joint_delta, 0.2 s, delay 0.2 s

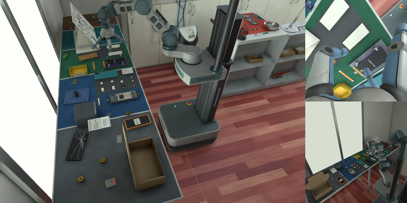R joints 28 -4 35 75 -1 70 -117, 626 -270 97, 0 0 -100, -6 100 0, 71, tips 0 -45 157, 124 0 138, 0 45 158, -124 0 138. Torso joints 580. Base. Camera 655 1179 933, -17 -68 -71, -97 25 0

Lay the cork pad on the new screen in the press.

R498499506494504500499500t500500500i500500500m500500500r500500499 B511500502
